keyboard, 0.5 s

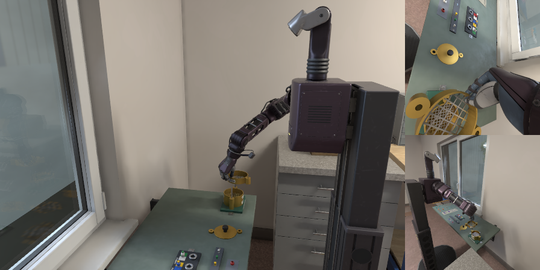R 113 588 1268, 12 90 41, -76 35 -54, 0, tips 12 31 105, 19 43 106, 3 42 106, -10 39 102, -23 40 92. Base. Camera 776, -1 28 96, 100 2 0

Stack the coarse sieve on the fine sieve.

> a9 f1 w26 e14 thumb 1 1 -1 index -1 1 0
